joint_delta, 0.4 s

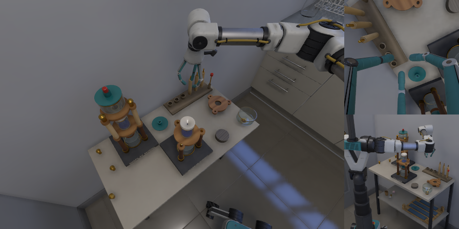R joints 72 69 -72 92 81 -89 -69, 570 -529 245, 6 -3 -100, 0 100 -3, 37, tips 0 -25 200, 21 12 200, -22 12 199. Torso joints 423. Base. Camera 395 33 835, 26 -50 -83, -92 -40 -4

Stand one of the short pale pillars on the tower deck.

R488448504273474560326501t500500500i500500500m500500500 B500500500
